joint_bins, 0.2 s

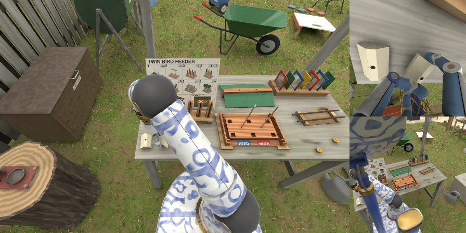R joints -47 48 -12 101 2 43 142, 421 237 842, -6 -21 -98, -27 -94 22, 72, tips 0 28 100, 46 23 149, -46 23 149. Torso joints 578. Base. Head 0 54. Camera 14 152 1593, 59 0 -81, 0 -100 0

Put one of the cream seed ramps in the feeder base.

129 106 123 134 127 144 126 102 128 128 128 128 128 128 128 128 128 128 128 128 128 128 128
